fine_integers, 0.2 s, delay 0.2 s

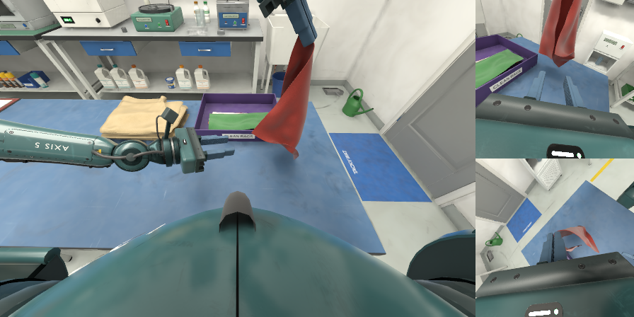R 469 -133 379, -14 -62 -77, -82 50 -26, 2. L 393 30 161, 37 -89 -26, -92 -39 0, 37. Base. Head 0 52. Camera 105 0 468, 62 0 -78, 0 -100 0
46914,-13267,37867,11723,-23251,7267,184,39292,2959,16145,17217,-11461,13196,3668,0,0,0,-13,8995

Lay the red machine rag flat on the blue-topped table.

46913,-13266,37872,11712,-23257,7267,0,41451,72,14617,16131,-10539,14291,3668,-10,0,0,-38,8994
